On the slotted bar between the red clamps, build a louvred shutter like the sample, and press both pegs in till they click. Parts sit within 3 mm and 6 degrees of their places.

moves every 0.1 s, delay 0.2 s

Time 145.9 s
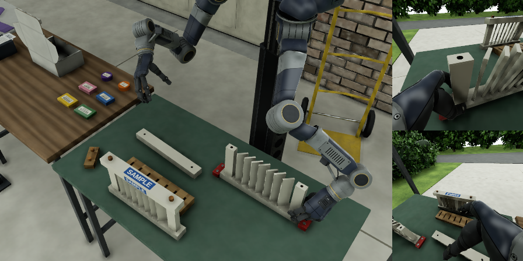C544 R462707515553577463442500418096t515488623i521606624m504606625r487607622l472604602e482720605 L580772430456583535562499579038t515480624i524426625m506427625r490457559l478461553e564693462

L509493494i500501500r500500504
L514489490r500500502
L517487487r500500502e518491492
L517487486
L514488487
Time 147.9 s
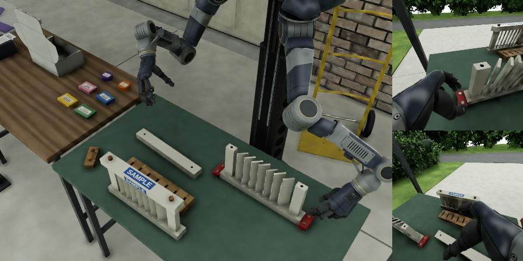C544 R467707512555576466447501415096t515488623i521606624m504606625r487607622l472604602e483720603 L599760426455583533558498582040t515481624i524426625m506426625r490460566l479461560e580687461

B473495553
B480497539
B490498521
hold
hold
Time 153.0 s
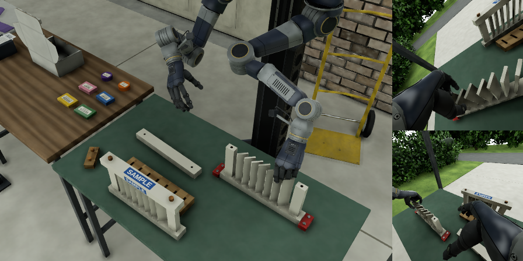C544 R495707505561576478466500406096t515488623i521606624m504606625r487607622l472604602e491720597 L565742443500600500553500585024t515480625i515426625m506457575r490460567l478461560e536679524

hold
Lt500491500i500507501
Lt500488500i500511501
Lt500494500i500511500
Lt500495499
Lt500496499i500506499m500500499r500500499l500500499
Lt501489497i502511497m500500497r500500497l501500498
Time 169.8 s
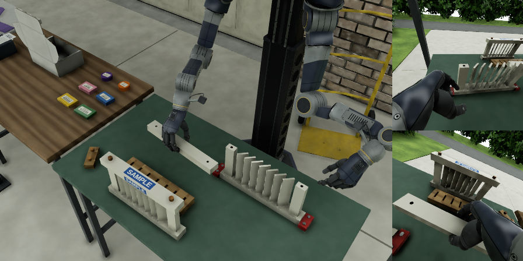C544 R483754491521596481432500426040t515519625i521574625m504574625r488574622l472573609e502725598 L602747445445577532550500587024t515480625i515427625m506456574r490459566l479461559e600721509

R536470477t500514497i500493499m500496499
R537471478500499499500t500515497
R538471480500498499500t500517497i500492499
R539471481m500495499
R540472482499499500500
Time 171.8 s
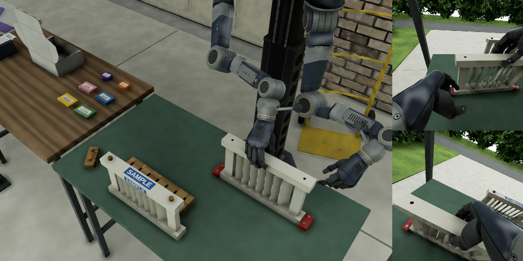C544 R554733452523595481438499422039t515519624i521574626m504574625r488574622l472573609e521699552 L602747445445577532550500587024t515480625i515427625m506456574r490459566l479461559e600721510

hold
R500501502
R499503502501501500500
R499504502
R500503501
R500503502
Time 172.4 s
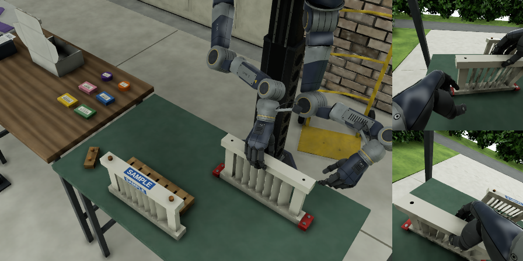C544 R554735452523596482437500422039t515520624i521574626m504574625r488574622l472573609e521699552 L602747445445577532550500587024t515480625i515427625m506456574r490459566l479461559e600721510

R500502502
R500502502
R500503501
R500505501
R500505502
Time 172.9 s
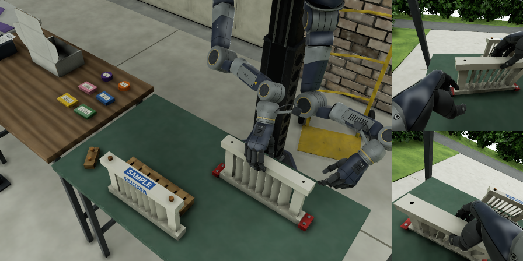C544 R554737452523596482437500422039t515520624i521574626m504574625r488574622l472573609e521699552 L602747445445577532550500587024t515480625i515427625m506456574r490459566l479461559e600721510

R500504502
R499503502
hold
R500500502
hold
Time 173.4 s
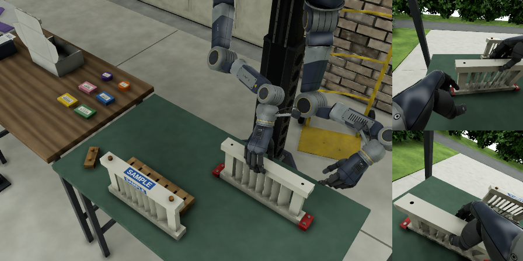C544 R554740452523596482437500422039t515520624i521574626m504574625r488574622l472573609e521700553 L602747445445577532550500587024t515480625i515427625m506456574r490459566l479461559e600721510

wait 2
Rt501513498m501496499
Rt500506499i500497499m500498499r500499500
Rt500499500i500501500m500501500r500501500l500501500
Rt500498500i500502500m500502500r500502500l500502500
Rt500497500i500503500m500503500r500503500l500504500
Rt500497500i500504500m500504500r500504500l500505500
Rt500494500i500507500m500506500r500508500l500507500
Rm500505500r500506500l500506500
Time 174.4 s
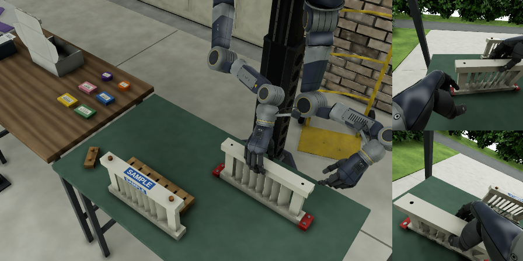C544 R554740452523596482437500422045t515517624i521577626m504577625r488576622l472576609e521700553 L602747445445577532550500587024t515480625i515427625m506456574r490459566l479461559e600721510

Ri500503500l500505500
Rl500504500
Rl500502500
R500493501 L499493500500500499500
R500484501 L499484499499500498500
R499475502e495492495 L496473495498499495500
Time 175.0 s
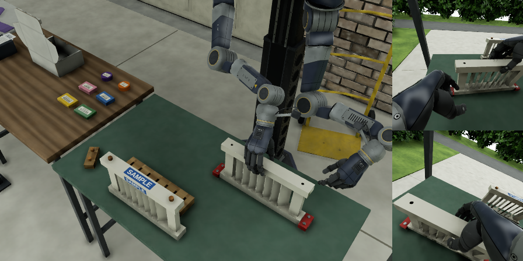C544 R554740452523596482437500422056t515511624i521582626m504582625r488583622l472585609e521700553 L602747445445577532550500587024t515480625i515427625m506456574r490459566l479461559e600721510

R498471503 L491466490498499493500
R496475507500499499500 L483466484498499493500
R493483512500498498500 L476470478498498492500
R488488520500496498500 L470477474497498492500
R483488528501493497500 L466485472497498493500
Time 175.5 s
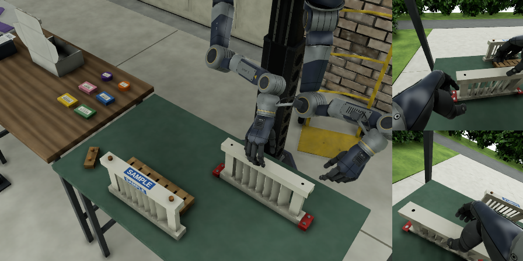C544 R553728453523595482438500422056t515511624i521582626m504582625r488583622l472585609e519697551 L598733439452582529549497587024t515480625i515427625m506456574r490459566l479461559e598718505

R481490536500491495500 L463491471497498493500
R480495543500489494500 L462493471496497493500
R482502548499486493500 L462494475495497494500
R485507549499485493500 L464495479495497495500
R488511546498486494500e490526546 L471497485496497495500
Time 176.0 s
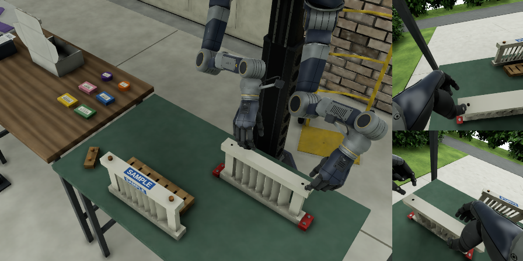C544 R545723469532593485449504414056t515511624i521582626m504582625r488583622l472585609e508709563 L580726423463590523545495589024t515480625i515427625m506456574r490459566l479461559e591713499

R492512543498487494500e496522545 L478498490496497496500
R495511535498490495500e502518538 L487499496
R497509525498493497500
R499505515499496498500 L500499501499500500500
R500502506
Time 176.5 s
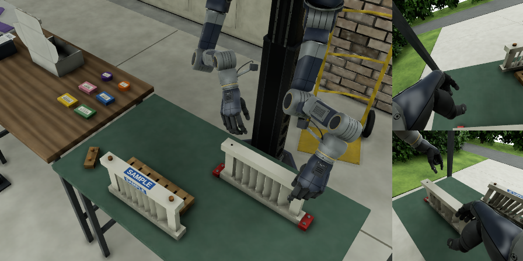C544 R539728492546589491471505404056t515511624i521582626m504582625r488583622l472585609e505723587 L566725415469594516540498591024t515480625i515427625m506456574r490459566l479461559e586710498

L500500501
hold
hold
hold
hold
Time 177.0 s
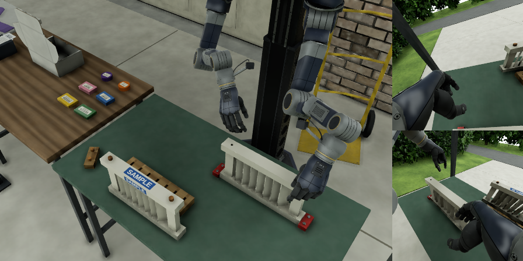C544 R539730496547588492475505403056t515511624i521582626m504582625r488583622l472585609e506724592 L566725415469594515540498591024t515480625i515427625m506456574r490459566l479461559e586711498

L500499503
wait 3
B500500499
B501497493
B503492482
B505487470
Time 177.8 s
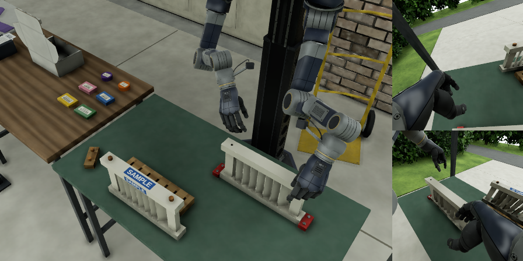C544 R539730496547588492475505403056t515511624i521582626m504582625r488583622l472585609e506724592 L566725415469594515541498591024t515480625i515427625m506456574r490459566l479461559e586711499

B506483459
B508479449
B509475441
B509472434
B510469429
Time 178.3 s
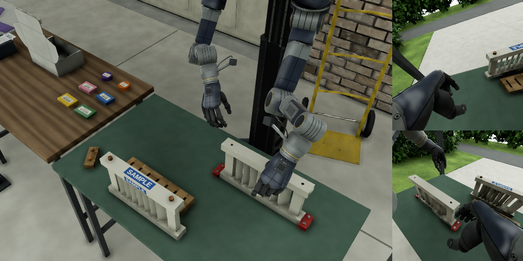C544 R520730504546588486463505407056t515511624i521582626m504582625r488583622l472585609e499724603 L536725421471594519552498586024t515480625i515427625m506456574r490459566l479461559e566711501

B510468425
B510467422
B510467421
B511467423
B511469426
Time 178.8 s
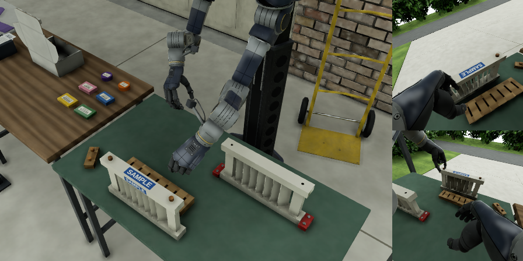C544 R482730531541588474439505421056t515511624i521582626m504582625r488583622l472585609e488724632 L475725446478594526573498569024t515480625i515427625m506456574r490459566l479461559e526711515

B510471430
B508473437
B508476445
B507480454
B505485463
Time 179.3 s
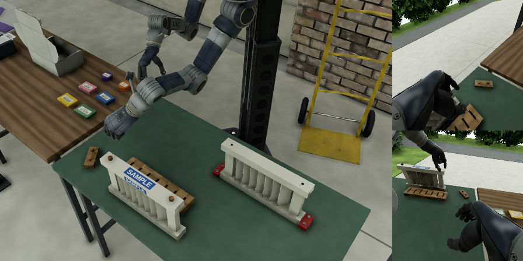C544 R452730566532588464420505440056t515511624i521582626m504582625r488583622l472585609e486724662 L423725486486594531589498546024t515480625i515427625m506456574r490459566l479461559e491711539

B504490474
B502495486
hold
hold
hold
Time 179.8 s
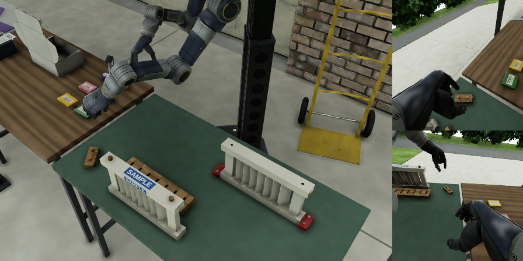C544 R443730585527587460413505451056t515511624i521582626m504582625r488583622l472585609e488724675 L404725509490594532594498535024t515480625i515427625m506456574r490459566l479461559e478711553

hold
hold
hold
Lt500503500i500496501m500500503
Lt500512501i501488501m499498518
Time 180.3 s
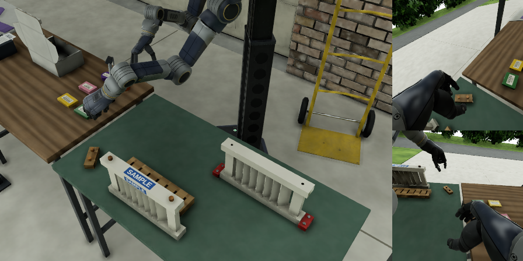C544 R443730584527588461413505450056t515511624i521582626m504582625r488583622l472585609e488724675 L404725508490594533594498535024t515480625i515427625m506456574r490459566l479461559e478711553

Lt500523501i504476501m498479541
Lt500528499i507473499m499453547
Lt500521497m501441532
Li505491497m502463511
Lm501478500
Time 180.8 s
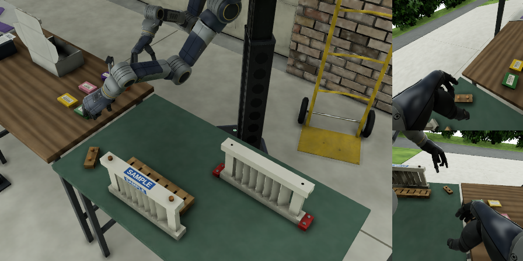C544 R443730584527588460413505450056t515511624i521582626m504582625r488583622l472585609e488724675 L404725508490594533594498535065t515501626i519403627m504439614r490459566l479461559e478711553

hold
hold
hold
R505503509499498500500 L498507501498499499500t500494501i501500500m500503500
R509507518498495499500 L495516502496499499500t500485501i500508500m500511500
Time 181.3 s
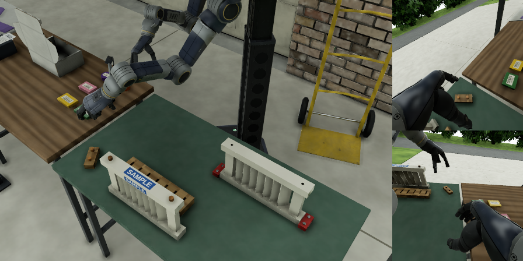C544 R443730585527588460413505450056t515511624i521582626m504582625r488583622l472585609e488724675 L404725509490594533594498535096t515512623i523398626m506394625r490459566l479461559e478711553

R514511529496492498500 L491526503494498498500t500485501i500509500m500512500
R517514537495490497500 L488533503492497497500t500487500i500508499m500512500
R519516541495488497500 L486539503491497496500t500488500i500508499m500512500
R520517543495487497500 L485542502490496497500t500486500i500510500m500512500
R521518543495487497500 L484544502489496497500t500486500i500511500m500512500
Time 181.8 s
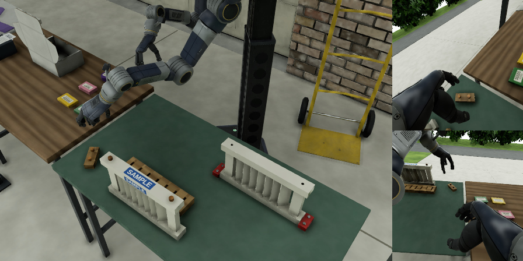C544 R448734596534585459419504441056t515511624i521582626m504582625r488583622l472585609e501728680 L400736509492597525592498538074t515496624i523408626m506406625r490459566l479461559e480713556

R521518542495487497500 L485543502489496496500t500489500i500512500m500512500
R520516539495488497500 L486539502490497497500t500491500i500511500m500512500
R517514535496489498500 L488533502492497498500t500493500i500512500m500511500
R513511527498492498500 L491523502494498498500t501493498i500505499m500504499r500500499
R508507518499494498500 L495514501496499499500t501500500i500503500m500502500r499500500
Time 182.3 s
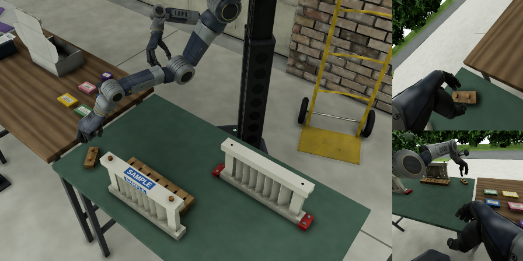C544 R459743618547578460435501424056t515511624i521582626m504582625r488583622l472585609e521730678 L392760508498600506590499544039t515479624i523424626m506425625r490459566l479461559e481715559

R504504509 L498507501t501494499i500505499m500504499r500500499
R502501503 Lt502481495i499512498m500511497r500500498l500500498
Lt500497500i500502500m500502500r500501500l500501500
Lt499506501m500498501r500500501l500500501
Li501494501
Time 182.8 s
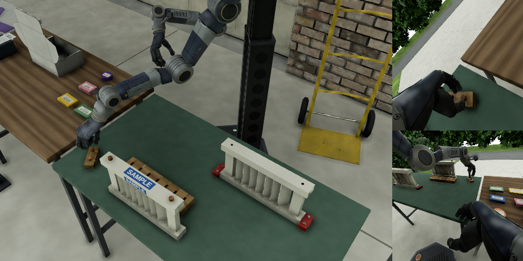C544 R463747626552576462442500419056t515511624i521582626m504582625r488583622l472585609e523729677 L389768509500600500589500546019t516468623i523435625m506434624r490460565l479461559e480714559

hold
hold
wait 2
L501499499
hold
hold
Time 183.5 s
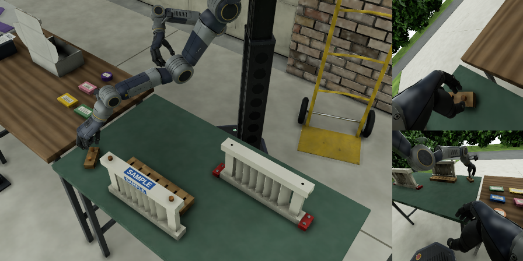C544 R463747626553576463442500419056t515511624i521582626m504582625r488583622l472585609e523729677 L389767509500600500589500546027t515474624i524432625m506432625r490460566l479461560e480714559

hold
L501506500499499500500
L501513500
L502515500
L502511500
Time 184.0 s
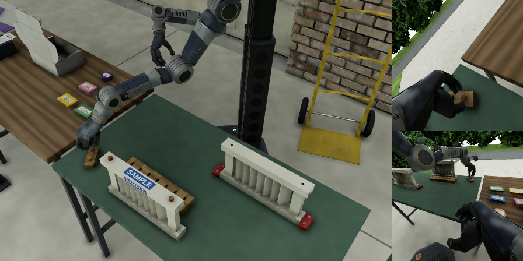C544 R463747626553576463442500419056t515511624i521582626m504582625r488583622l472585609e523729677 L389770508500600500588500547027t515474624i524432625m506432625r490460566l479461560e480714559

L501506501
L501502501
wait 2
Lt500497500i500503500m500504500
Lt500496500i500504500
Lm500504500
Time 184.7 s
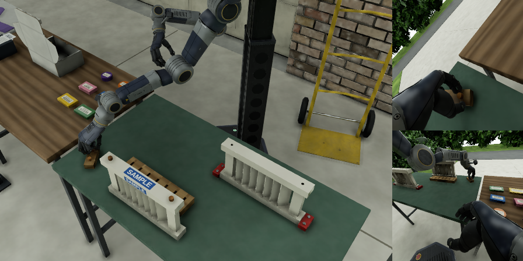C544 R463747626553576463442500419056t515511624i521582626m504582625r488583622l472585609e523729677 L389774508500600500588500547027t515474624i524432625m506432625r490460566l479461560e480714558

Lt500496500i500504500m500504500
Li500504500m500504500
Lt500497500i500504500m500504500
Lt500497500i500504500m500505500
Lt500497500i500504500m500504500
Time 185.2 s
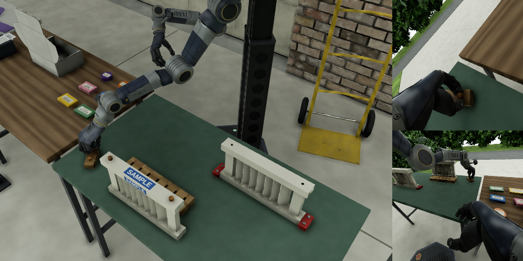C544 R463747626553576463442501419056t515511624i521582626m504582625r488583622l472585609e523729677 L389774508500600500588500547016t515469624i524438625m506439625r490460566l479461560e480714558

Lt500497500i500504500m500505500
Lt500501500i500505500m501500500
Lt500498499i499501499m500501499
Lt501493498i499502499m500502498r500500497l500500498
Li499500499l501500497
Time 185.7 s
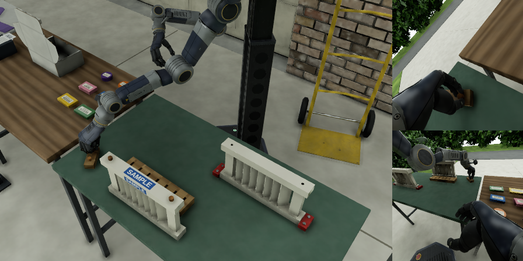C544 R463747626553576463442500419056t515511624i521582626m504582625r488583622l472585609e523729677 L389774508500600500588500547010t515467624i524442626m506443626r490460566l479461560e480714558

Lt501495499m500502500r500500497
L501498501t500496499i500502499r500500497l501500497
L501493501m500502499r500500497
L501488501
L501485501r500499498l500499498
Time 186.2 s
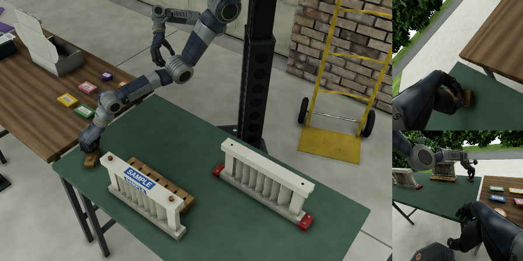C544 R463747626553576463442501419056t515511624i521582626m504582625r488583622l472585609e523729677 L389774508500600500588500547009t516466624i524441625m506443626r490460563l479461557e480714558

L502483500
L506483498500499500500m500503499
L513483496500496500500t500495499r499499499
L524483492500493500500i499503499
L534483488500491500500
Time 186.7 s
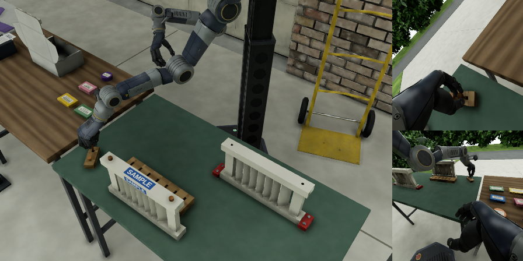C544 R463747626553576463442501419056t515511624i521582626m504582625r488583622l472585609e523729677 L390766507500600499588500547009t515466624i524442625m506443625r490459560l479460554e481715559

L541482484500488500500r500499499l500499499
L545480481500487500500t500494498
L547480481500487499500r500499498
L547481481501486499500l500500499
L547482480500486500500
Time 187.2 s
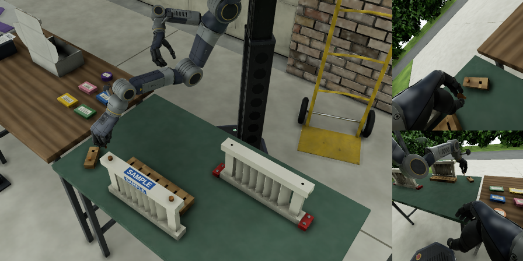C544 R463747626553576463442500419056t515511624i521582626m504582625r488583622l472585609e523729677 L408757500499600499578501563009t515466624i524442625m506443625r490458559l478459553e490721563

L548483480500486500500
L548484481500486499500
L547484480500486499500
L547484480500487500500
L548485480500487500500
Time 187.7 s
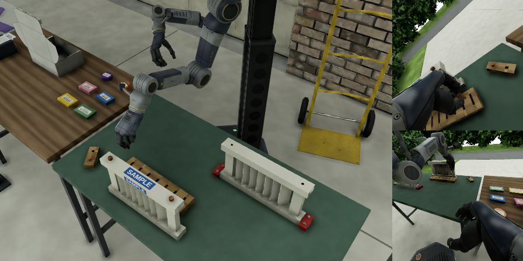C544 R463747626553576463442501419056t515511624i521582626m504582625r488583622l472585609e523729677 L434747490500600499559501581009t515466624i524442625m506443625r490457557l478459552e498725564

L548485480500487499500
L548486480500486499500
L547486479500486500500
L547487479500486500500
L548487480500487500500
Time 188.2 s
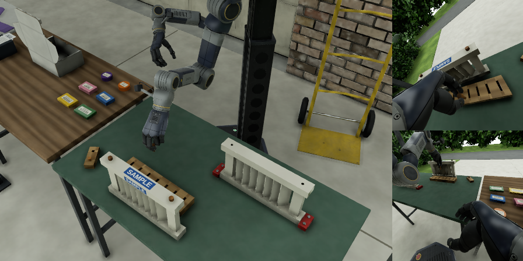C544 R463747626553576463442501419056t515511624i521582626m504582625r488583622l472585609e523729677 L460740478500600499537500593009t515466624i524442625m506443625r490457557l478459552e501726563

L548487480500487500500
L548487479500486500500
L548487479500486500500
L548487480500487499500
L548487480500487499500
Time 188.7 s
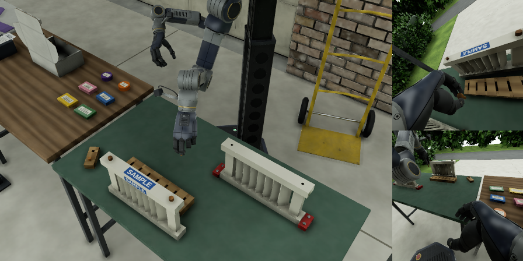C544 R463747626553576463442500419056t515511624i521582626m504582625r488583622l472585609e523729677 L485733467500600500512500599009t515466624i524442625m506443625r490457557l478459552e499724556

L548487480500486500500
L548488480499486500500
L548489480499486500500
L549490480500486500500e499485473
L549491481500486499500
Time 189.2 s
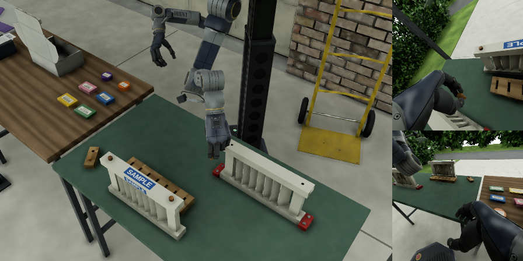C544 R463747626553576463442501419056t515511624i521582626m504582625r488583622l472585609e523729677 L511726455500600500486500599009t515466624i524442625m506443625r490457557l478459552e497719543

L549492482499485499500
L550494482499485500500
L551496482500485500500
L551499483500484500500
L551500484499484499500
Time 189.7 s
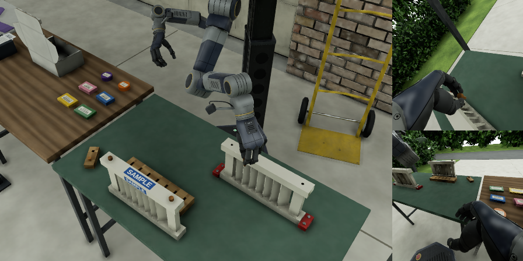C544 R463747626553576463442501419056t515511624i521582626m504582625r488583622l472585609e523729677 L538722444500600500460500592009t515466624i524442625m506443625r490457557l478459552e500710528

L551502485499484499500
L549504486499485500500
L544505488499486500500
L539506490500487500500
L530505493500490499500
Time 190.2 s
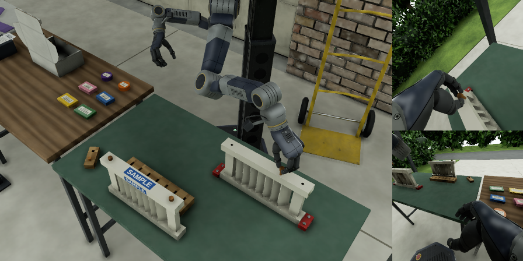C544 R463747626553576463442501419056t515511624i521582626m504582625r488583622l472585609e523729677 L565723435500600500435500576009t515466624i524442625m506443625r490457557l478459552e510702516

L522504495499493499500
L511502498
hold
L500499501500500500500
hold
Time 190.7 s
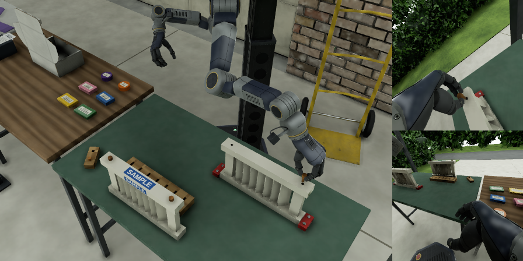C544 R463747626553576463442501419056t515511624i521582626m504582625r488583622l472585609e523729677 L580726431500600500423500564009t515466624i524442625m506443625r490457557l478459552e518697511

hold
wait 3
L500499502
hold
hold
hold
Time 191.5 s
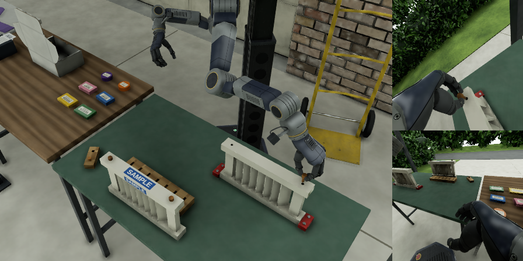C544 R463747626553576463442501419056t515511624i521582626m504582625r488583622l472585609e523729677 L579726431500600500423500564009t515466624i524442625m506443625r490457557l478459552e518697511

L502503502t501496499i500502500
L503506502499500501500r500501501l501500501
L502506502t501497499m500502499r500501502
L502505501l501501502
L501504501t500498499i499502499r500500502
L501504501t500498500m500501500l500501502
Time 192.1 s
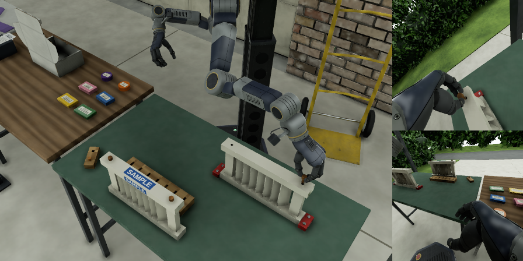C544 R463747626553576463442501419056t515511624i521582626m504582625r488583622l472585609e523729677 L580728431499600499423500564009t516466624i524442626m506443625r490458558l479459553e518698511

L501504501i499501500r500500502
L501503501i500501500
hold
Ll501500501
Lr500501501
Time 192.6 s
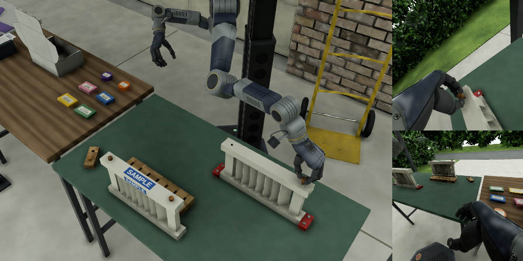C544 R463747626553576463442501419056t515511624i521582626m504582625r488583622l472585609e523729677 L580731431499600499423500564010t516467624i524442626m506443625r490458561l478460555e518698512

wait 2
Lt500499500i500501500m500501500
Lt501500500i500500501m500501500r500499499
Lt500502500i500498500m500498500
Lt500503500i500497500m500497500
Lt500504500i500496499m500495500
